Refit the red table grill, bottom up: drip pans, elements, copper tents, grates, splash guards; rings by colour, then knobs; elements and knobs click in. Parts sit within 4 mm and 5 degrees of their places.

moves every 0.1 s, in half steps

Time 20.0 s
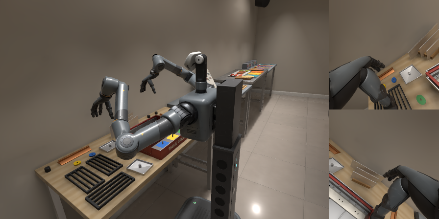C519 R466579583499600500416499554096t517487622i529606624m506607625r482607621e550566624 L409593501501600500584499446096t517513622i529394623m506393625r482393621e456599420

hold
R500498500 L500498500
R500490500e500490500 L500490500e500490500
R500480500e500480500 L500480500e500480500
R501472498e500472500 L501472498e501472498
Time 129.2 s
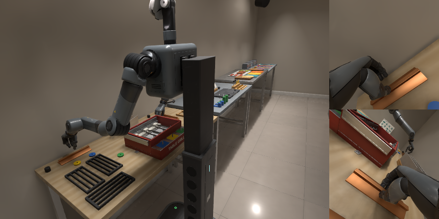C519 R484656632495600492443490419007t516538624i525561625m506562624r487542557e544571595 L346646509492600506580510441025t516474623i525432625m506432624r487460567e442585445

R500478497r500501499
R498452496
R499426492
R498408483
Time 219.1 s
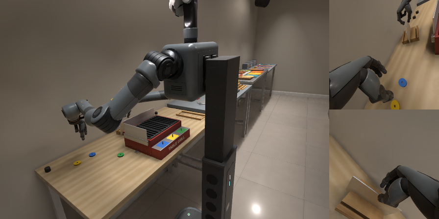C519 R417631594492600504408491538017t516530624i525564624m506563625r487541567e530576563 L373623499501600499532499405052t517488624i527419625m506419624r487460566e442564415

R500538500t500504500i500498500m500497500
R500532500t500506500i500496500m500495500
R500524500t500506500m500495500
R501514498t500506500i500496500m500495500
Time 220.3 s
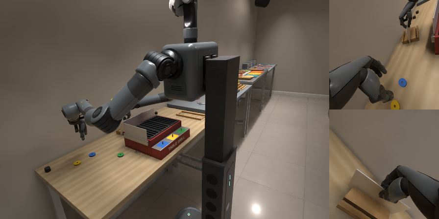C519 R417638594492600504408491538000t516539624i524555625m506555625r487541566e528576561 L372623499501600500532499405052t517488624i527419625m506419624r487460566e442564415

Rt505533484i499485493m500484491
Rt505531485r500500497
Rr500500497
hold
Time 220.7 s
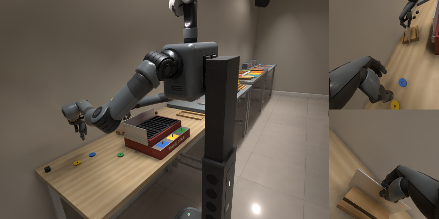C519 R417639594492600504408491538000t516541623i524555624m506555625r487541562e528576561 L372623499501600499532499405052t517488624i527419625m506419624r487460566e442564415

Rr500500497
R500496500
R500486500
R500476500r500501498
R500468500
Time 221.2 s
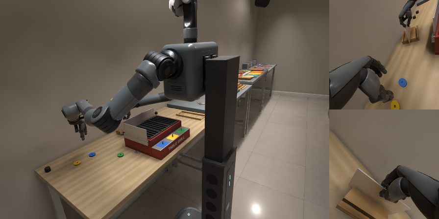C519 R417636594492600504408491538000t516541623i524556624m506555625r487541559e529576561 L372623499501600499532499405052t517488624i527419625m506419624r487460566e442564415

R500462500
R502452501m500483491r500501498
R503442500
R508422499500496500500
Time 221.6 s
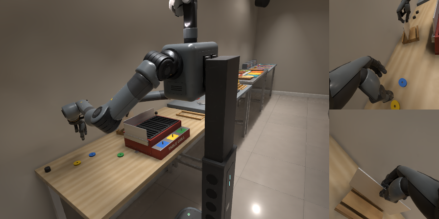C519 R417627594492600504408491538000t516541623i524556624m506555625r486542557e531576563 L372623499501600499532499405052t517488624i527419625m506419624r487460566e442564415

R514404498500492500500e522488534
R524400498500488500500
R534404498498484499500
R544414498498480499500
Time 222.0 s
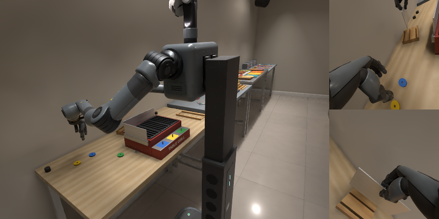C519 R422607593492600503405491530000t516541623i524556624m506555625r486542556e537573571 L372623499501600500532499405052t517488624i527419625m506419624r487460566e442564415

R551424495500476500500
R562434494500472500500
R568442493500470500500
R575452493498466499500
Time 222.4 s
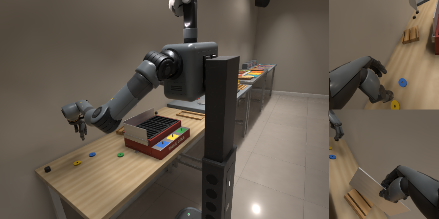C519 R434592592491600502401490511000t516541623i524556624m506555625r486542556e548571577 L372623499501600500532499405052t517488624i527419625m506419624r487460566e442564415

R579462494498464499500
R582470494500462500500
R582476494500462500500
R584482495498462499500
